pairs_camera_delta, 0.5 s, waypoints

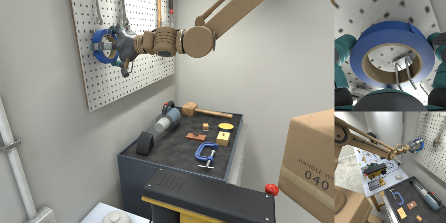R -203 -220 725, -91 -5 40, -25 -72 -65, 104, tips 0 -60 119, 55 32 120, -55 32 120. Camera 496, -2 -94 -35

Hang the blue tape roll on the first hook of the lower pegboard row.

position x=+0 y=+0 z=+1 rotation rx=+0.0 ry=+0.1 rz=-0.1 grip=+9 thumb thumb_x=+0 thumb_y=-7 thumb_z=+0 index index_x=+5 index_y=+3 index_z=+0 middle middle_x=-5 middle_y=+3 middle_z=+0
